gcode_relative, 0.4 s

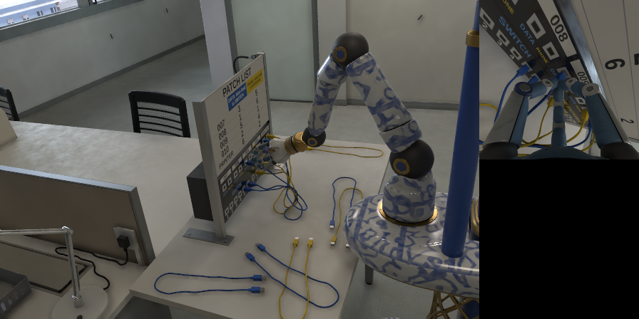R 584 -133 183, 88 -1 -48, 23 -87 44, 2, tips 0 -10 146, 4 3 143, -10 5 146. Base. Camera -5 1121 938, 41 -78 -47, -91 -40 -12

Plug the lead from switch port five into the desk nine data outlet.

G91 G1 X3.5 Y0.1 Z-0.6 A0.0 B0.0 C0.0 S0.2
